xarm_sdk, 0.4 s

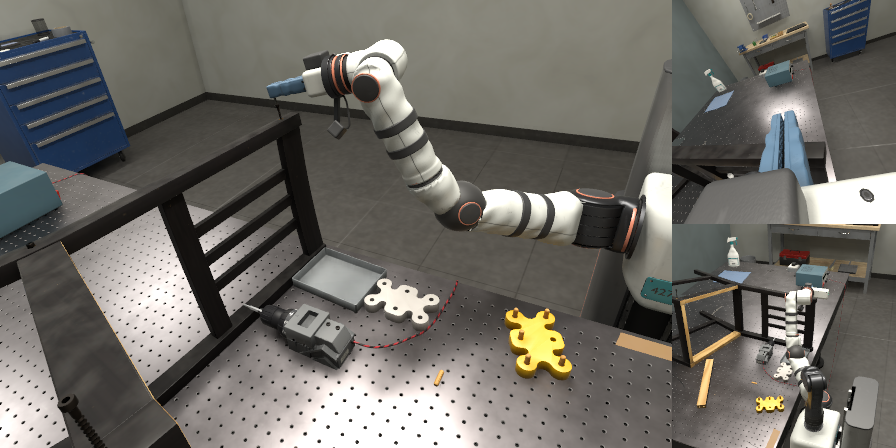R 258 -703 384, 14 -97 -22, -99 -13 -4, 3. Camera 876 -182 627, -68 -47 -56, -51 86 -10
arm.set_servo_cartesian([257.6, -702.6, 383.6, -168.5, -77.3, -93.7])
arm.set_gripper_position(25)

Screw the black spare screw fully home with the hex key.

arm.set_servo_cartesian([251.4, -705.1, 385.5, -130.8, -79.9, -90.6])
arm.set_gripper_position(0)
